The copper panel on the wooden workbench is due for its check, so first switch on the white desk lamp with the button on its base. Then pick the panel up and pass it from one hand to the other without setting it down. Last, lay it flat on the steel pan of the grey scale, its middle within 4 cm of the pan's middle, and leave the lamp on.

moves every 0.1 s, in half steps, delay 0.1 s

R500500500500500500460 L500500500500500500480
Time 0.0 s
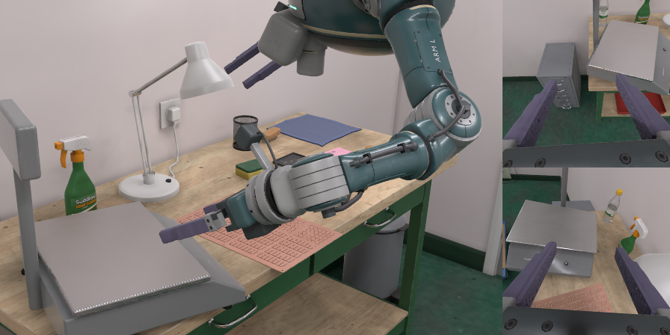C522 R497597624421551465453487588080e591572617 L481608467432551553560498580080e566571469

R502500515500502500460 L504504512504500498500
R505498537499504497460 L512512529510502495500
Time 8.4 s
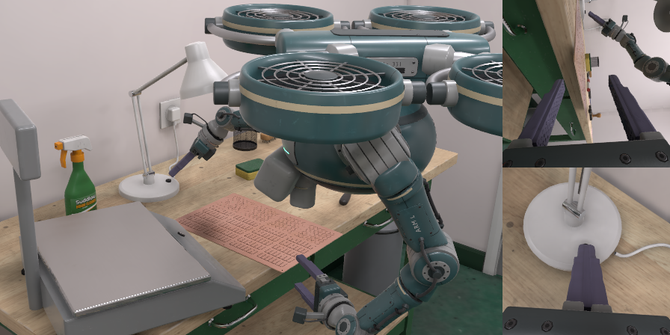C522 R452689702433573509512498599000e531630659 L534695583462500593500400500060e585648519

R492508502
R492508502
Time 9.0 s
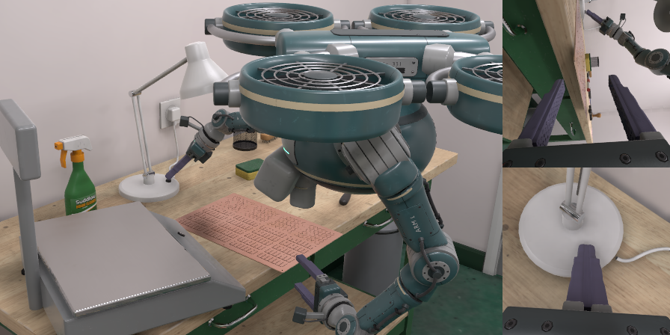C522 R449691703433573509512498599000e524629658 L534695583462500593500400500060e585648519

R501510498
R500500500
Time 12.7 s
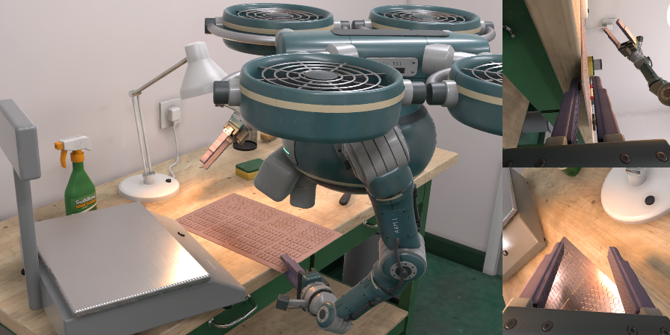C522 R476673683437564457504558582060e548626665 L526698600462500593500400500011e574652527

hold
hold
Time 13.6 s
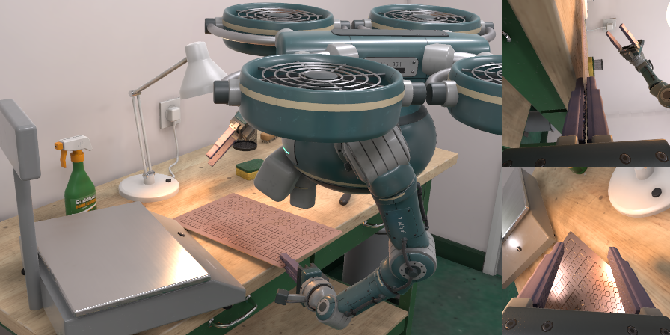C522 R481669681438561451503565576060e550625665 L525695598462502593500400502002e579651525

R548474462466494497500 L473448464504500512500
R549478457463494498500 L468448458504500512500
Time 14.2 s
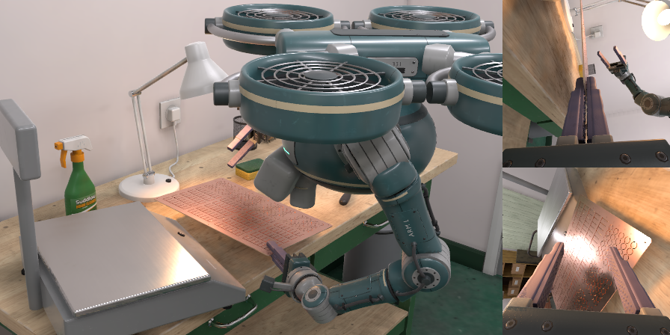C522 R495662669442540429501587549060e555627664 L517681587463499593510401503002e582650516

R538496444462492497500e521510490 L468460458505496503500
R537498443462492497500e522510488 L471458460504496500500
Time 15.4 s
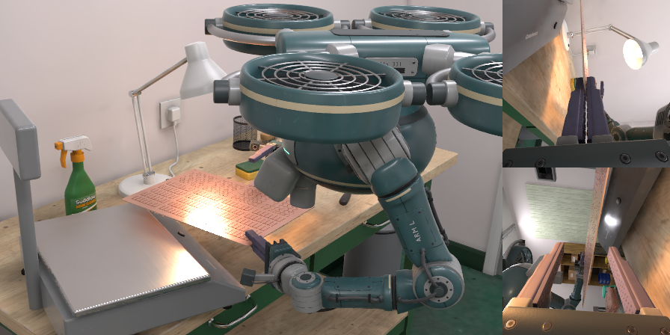C522 R507662642451500413499600500060e565634656 L505664566458502591499400502002e583649501

L499496502506500502500
L499496502508500503500
hold
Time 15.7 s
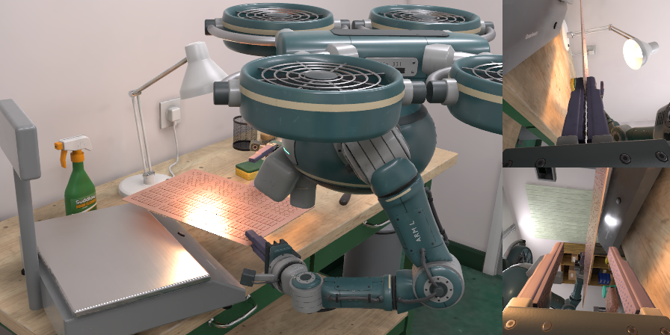C522 R507662642450499413499600500060e565634656 L505664566458502591499400501002e583649501

hold
L500498500
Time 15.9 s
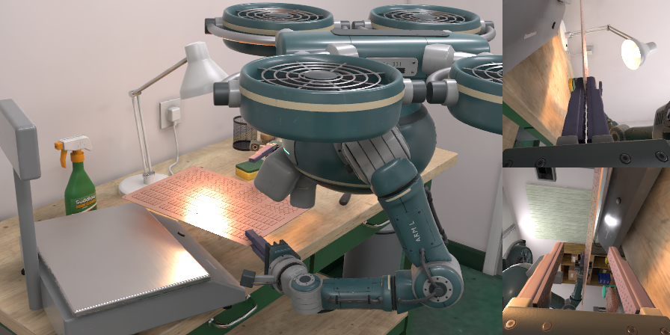C522 R507662642450499413499600500060e565634656 L505664567458500591500400500002e583649502

R494502494500500500460
R488506485498500499460
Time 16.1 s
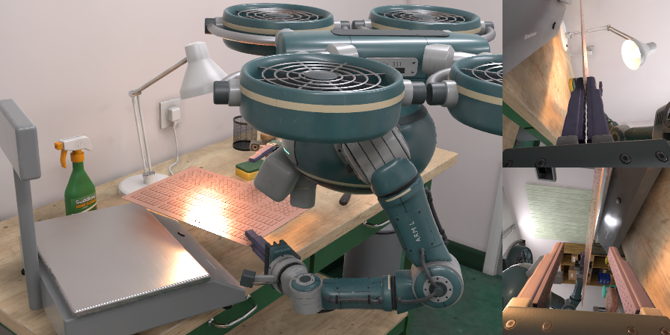C522 R507662642450499413499600500060e565634656 L505664566458500591500400500002e583649502

R481510471499500497460
R475510461
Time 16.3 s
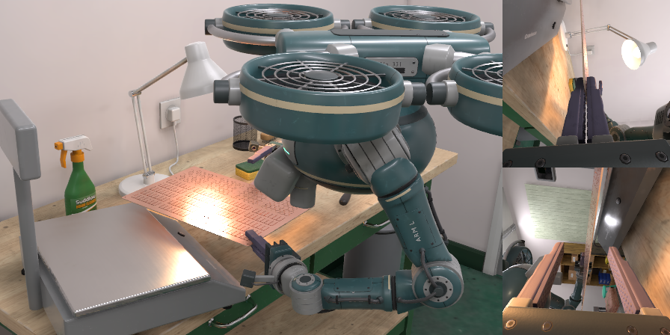C522 R506663641451499413500600499060e565635655 L505664567458500591500400500002e583649502

R475510458501500498464
R477506462
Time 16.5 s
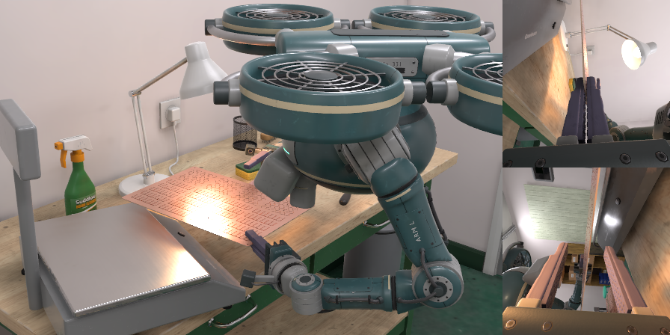C522 R504664637451500413501600499045e566636654 L505664566458500591500400500002e583649502

R481504467
R487502475
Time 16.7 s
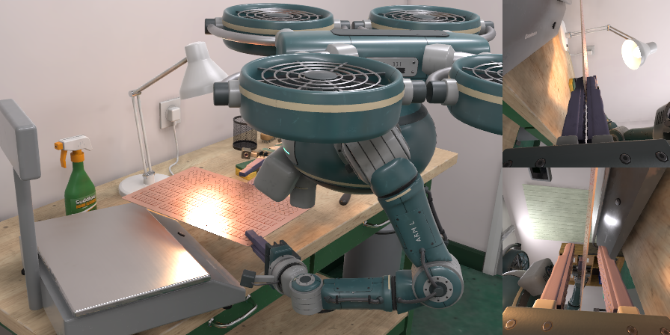C522 R501664633451500413501600500027e567637652 L505664566458500591500400500002e583649502

R491500485
hold
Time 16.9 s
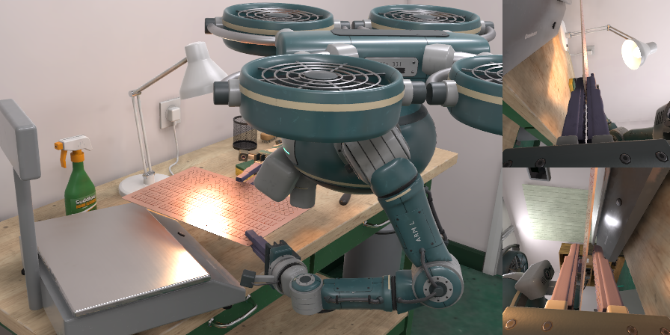C522 R500665630451500413501600500018e567638651 L505664566458500591500400500002e583649502

hold
hold
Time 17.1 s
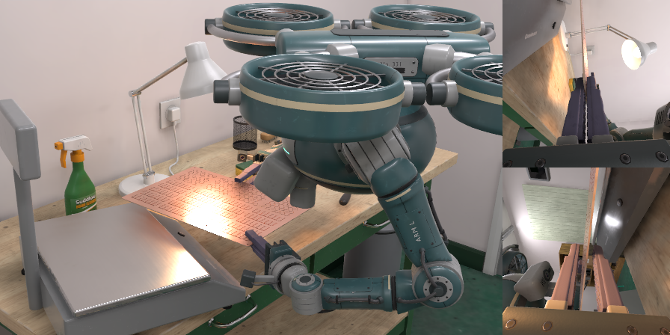C522 R499664629451500413501600500018e567638651 L505664566458500591500400500002e583649502

R500500500500500500482 L499496502505500503500
hold
hold
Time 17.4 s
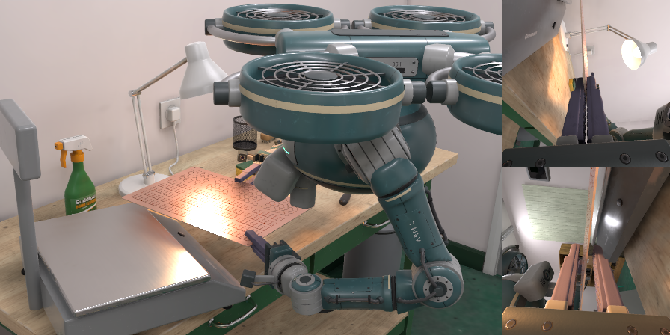C522 R499664629451500413501600500018e567638651 L505664566458500591500400500002e583649502

L500498500
hold
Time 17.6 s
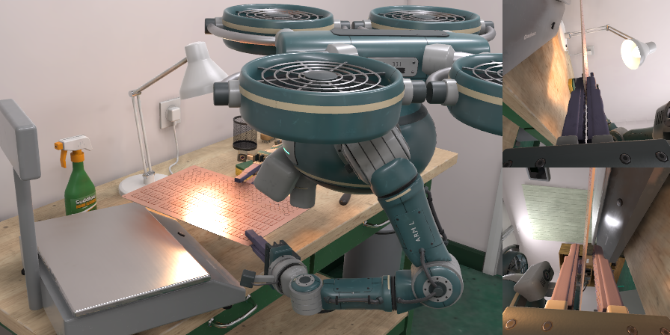C522 R499664629451500413501600500017e567638651 L505664567458500591500400500002e583649502

hold
hold
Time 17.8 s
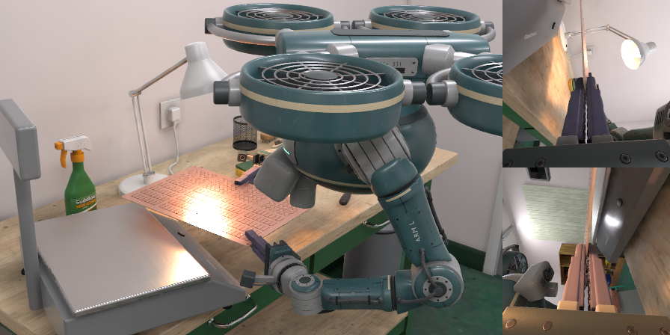C522 R499664629451500413501600500002e567638651 L505664567458500591500400500002e583649502

hold
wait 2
L500496500500500500511
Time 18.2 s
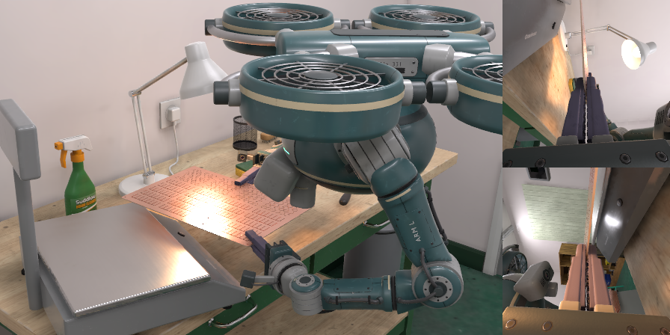C522 R499664629451500413501600500002e567638651 L505664567458500591500400500002e583649502

hold
hold
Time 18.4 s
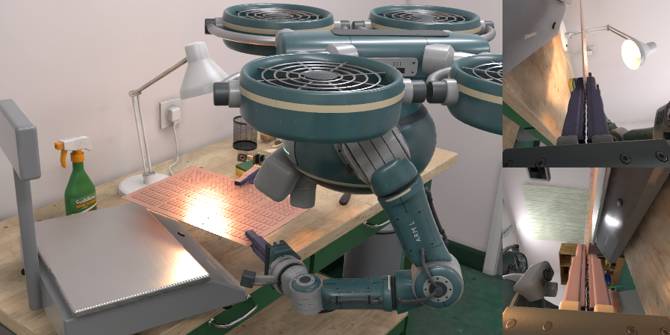C522 R499665629451500413501600499002e567638651 L505664567458501591500400500002e583649502

R499500502
L499500502
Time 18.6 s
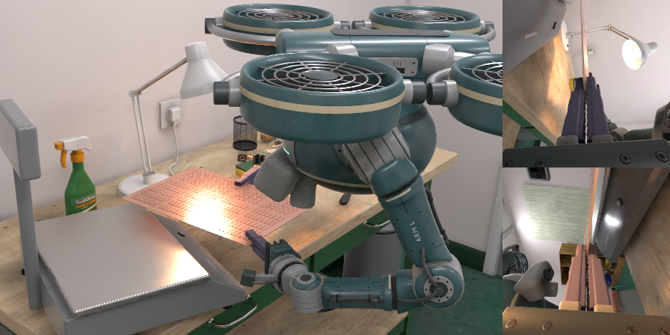C522 R499665629451500413501600500002e567638651 L505664566458501591499400501004e583649501

hold
L504500490500500500517
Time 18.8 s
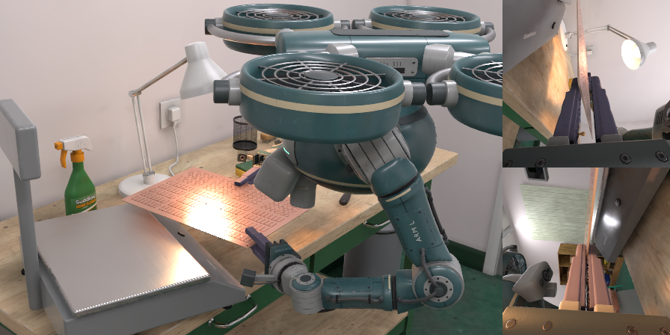C522 R499665629451501413502600500002e567638651 L505664567458500591500400500013e583649502

L511500476
L519500462500500500538
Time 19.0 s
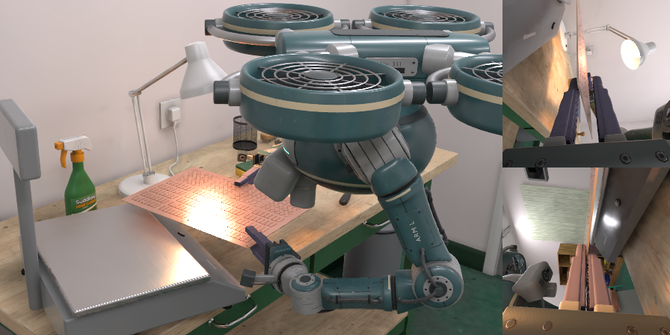C522 R499665629451501413502600501002e567638651 L505664567458500591500400500017e583649501

R498498496 L523500453
R479498477496506502500 L521502459
